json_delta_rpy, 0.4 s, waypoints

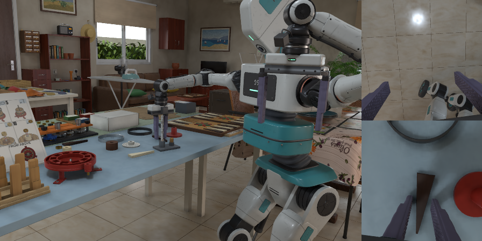R 371 -482 16, 0 0 -100, -98 -19 0, 36. L 360 420 271, 0 0 -100, 56 -83 0, 128. Base. Camera 923 1039 427, -39 -90 -20, -92 39 3

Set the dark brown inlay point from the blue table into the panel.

{"right": {"position": {"x": -0.1, "y": 0.0, "z": -1.3}, "rotation": {"roll": 0.0, "pitch": -0.1, "yaw": 0.0}, "grip": 0.10}, "base": {"forward": 0.2, "left": 0.0, "turn_left": 0.0}}
